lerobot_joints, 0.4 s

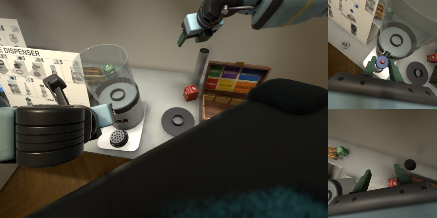R joints 147 67 -119 118 -107 68 62, 535 -351 280, 58 -6 -81, -11 -99 -1, 65. L joints 130 22 -105 135 -123 82 107, 416 38 219, 62 -12 -78, -19 -98 0, 35. Torso joints 443. Base. Camera 155 -34 543, 49 -27 -83, -48 -88 0
{"right_j1.pos": 147.4, "right_j2.pos": 66.6, "right_j3.pos": -118.6, "right_j4.pos": 118.5, "right_j5.pos": -107.2, "right_j6.pos": 67.7, "right_j7.pos": 61.7, "right_grip.pos": 59, "left_j1.pos": 129.9, "left_j2.pos": 22.1, "left_j3.pos": -104.9, "left_j4.pos": 134.8, "left_j5.pos": -122.6, "left_j6.pos": 82.3, "left_j7.pos": 107.4, "left_grip.pos": 32, "t1.pos": 443.0, "forward.pos": 0.0, "left.pos": 0.0, "turn_left.pos": 0.0}

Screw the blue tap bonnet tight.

{"right_j1.pos": 147.3, "right_j2.pos": 66.6, "right_j3.pos": -118.7, "right_j4.pos": 118.4, "right_j5.pos": -107.2, "right_j6.pos": 67.7, "right_j7.pos": 61.8, "right_grip.pos": 59, "left_j1.pos": 131.3, "left_j2.pos": 37.5, "left_j3.pos": -109.7, "left_j4.pos": 135.4, "left_j5.pos": -121.1, "left_j6.pos": 51.5, "left_j7.pos": 65.4, "left_grip.pos": 27, "t1.pos": 443.4, "forward.pos": 0.0, "left.pos": 0.0, "turn_left.pos": 0.0}
